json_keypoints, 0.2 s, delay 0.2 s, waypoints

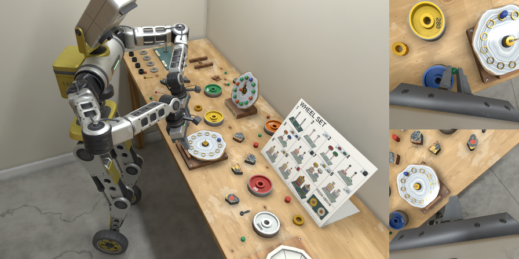R 435 -251 173, 30 0 -96, 1 -100 0, 0. L 407 37 81, 29 -1 -96, -8 -100 -1, 14. Base. Camera 541 -1175 1088, -6 74 -66, 99 10 2
{"right": {"points": [399.3, -250.8, 287.5, 434.7, -240.6, 172.9, 434.8, -260.6, 172.8]}, "left": {"points": [372.0, 39.0, 196.0, 405.6, 20.4, 81.0, 408.4, 54.2, 81.4]}, "base": [0.0, 0.0, 0.000]}

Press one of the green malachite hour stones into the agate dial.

{"right": {"points": [399.0, -250.5, 287.8, 434.8, -240.2, 173.3, 434.8, -260.2, 173.3]}, "left": {"points": [405.0, -41.6, 200.8, 439.5, -54.7, 86.2, 441.5, -34.7, 86.2]}, "base": [0.4, 0.0, 0.000]}
